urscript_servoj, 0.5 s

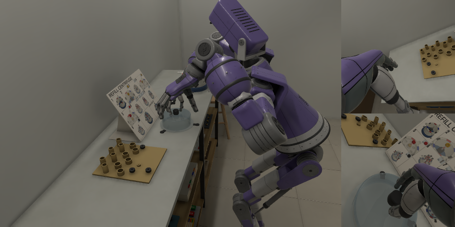R joints -37 134 53 121 59 -38 57, 495 -93 86, 0 0 -100, 82 57 0, 44, tips 15 17 124, 24 76 125, 6 76 125, -10 41 66. L joints 138 97 -56 129 90 -108 49, 330 400 340, 0 0 -100, -92 -39 0, 96, tips 15 12 123, 21 -106 124, 4 -106 125, -13 -107 122. Torso joints 368. Base. Camera 105 1153 731, 29 -85 -45, -96 -28 -7
servoj([-0.6458, 2.3420, 0.9286, 2.1179, 1.0300, -0.6691, 0.9970]) # right
rq_move(138) # right
set_thumb([0.015, 0.017, 0.124]) # right
set_index([0.024, 0.076, 0.125]) # right
set_middle([0.006, 0.076, 0.125]) # right
set_ring([-0.010, 0.041, 0.066]) # right
servoj([2.4044, 1.6945, -0.9765, 2.2492, 1.5759, -1.8934, 0.8597]) # left
rq_move(0) # left
set_thumb([0.015, 0.012, 0.123]) # left
set_index([0.021, -0.106, 0.124]) # left
set_middle([0.004, -0.106, 0.125]) # left
set_ring([-0.013, -0.107, 0.122]) # left
set_torso([0.368])
set_base([0.000, 0.000, 0.0000])

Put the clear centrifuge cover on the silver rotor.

rq_move(182) # right
set_thumb([0.015, 0.025, 0.124]) # right
set_index([0.024, 0.067, 0.125]) # right
set_middle([0.006, 0.067, 0.125]) # right
set_base([0.000, 0.000, 0.0002])
